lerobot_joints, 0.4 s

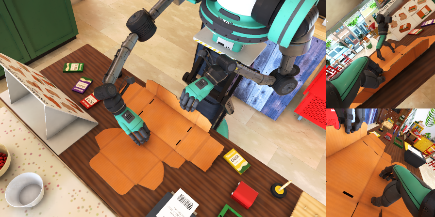R joints 61 14 -58 44 93 -77 -68, 535 -49 908, -17 3 -98, 4 100 2, 68, tips 16 5 124, 21 88 125, 5 87 124, -13 88 121, -28 90 109. L joints -9 16 -34 139 -12 -72 26, 359 37 981, 25 -11 -96, -94 22 -27, 0, tips 16 -41 124, 22 -54 126, 3 -52 124, -13 -48 122, -28 -50 109. Torso joints 359. Base. Camera 913 310 1750, -50 -34 -80, -63 78 6
{"right_j1.pos": 60.9, "right_j2.pos": 14.0, "right_j3.pos": -57.9, "right_j4.pos": 44.0, "right_j5.pos": 92.6, "right_j6.pos": -76.7, "right_j7.pos": -68.1, "right_grip.pos": 71, "right_thumb_x.pos": 15.9, "right_thumb_y.pos": 4.5, "right_thumb_z.pos": 124.0, "right_index_x.pos": 20.9, "right_index_y.pos": 88.2, "right_index_z.pos": 125.5, "right_middle_x.pos": 5.0, "right_middle_y.pos": 87.3, "right_middle_z.pos": 124.2, "right_ring_x.pos": -12.5, "right_ring_y.pos": 88.4, "right_ring_z.pos": 121.4, "right_little_x.pos": -27.9, "right_little_y.pos": 90.5, "right_little_z.pos": 108.8, "left_j1.pos": -9.3, "left_j2.pos": 15.7, "left_j3.pos": -33.7, "left_j4.pos": 138.6, "left_j5.pos": -12.2, "left_j6.pos": -71.6, "left_j7.pos": 25.6, "left_grip.pos": 0, "left_thumb_x.pos": 16.1, "left_thumb_y.pos": -41.2, "left_thumb_z.pos": 124.1, "left_index_x.pos": 22.1, "left_index_y.pos": -54.0, "left_index_z.pos": 126.0, "left_middle_x.pos": 3.4, "left_middle_y.pos": -51.7, "left_middle_z.pos": 124.2, "left_ring_x.pos": -13.2, "left_ring_y.pos": -48.5, "left_ring_z.pos": 121.8, "left_little_x.pos": -27.6, "left_little_y.pos": -50.1, "left_little_z.pos": 109.5, "t1.pos": 359.3, "forward.pos": 0.0, "left.pos": 0.0, "turn_left.pos": 0.0}

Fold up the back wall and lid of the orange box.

{"right_j1.pos": 60.4, "right_j2.pos": 13.1, "right_j3.pos": -57.9, "right_j4.pos": 41.2, "right_j5.pos": 92.8, "right_j6.pos": -76.5, "right_j7.pos": -70.1, "right_grip.pos": 70, "right_thumb_x.pos": 14.4, "right_thumb_y.pos": 6.2, "right_thumb_z.pos": 124.6, "right_index_x.pos": 21.0, "right_index_y.pos": 88.2, "right_index_z.pos": 125.5, "right_middle_x.pos": 3.1, "right_middle_y.pos": 89.2, "right_middle_z.pos": 126.2, "right_ring_x.pos": -12.5, "right_ring_y.pos": 88.2, "right_ring_z.pos": 121.4, "right_little_x.pos": -27.8, "right_little_y.pos": 90.5, "right_little_z.pos": 108.9, "left_j1.pos": 23.0, "left_j2.pos": 8.4, "left_j3.pos": -28.4, "left_j4.pos": 123.3, "left_j5.pos": 14.1, "left_j6.pos": -104.7, "left_j7.pos": 27.0, "left_grip.pos": 0, "left_thumb_x.pos": 18.8, "left_thumb_y.pos": -73.4, "left_thumb_z.pos": 107.0, "left_index_x.pos": 18.9, "left_index_y.pos": -32.3, "left_index_z.pos": 115.3, "left_middle_x.pos": 5.1, "left_middle_y.pos": -44.5, "left_middle_z.pos": 120.6, "left_ring_x.pos": -11.9, "left_ring_y.pos": -43.5, "left_ring_z.pos": 119.3, "left_little_x.pos": -27.6, "left_little_y.pos": -50.1, "left_little_z.pos": 109.5, "t1.pos": 359.5, "forward.pos": 0.0, "left.pos": 0.0, "turn_left.pos": 0.0}
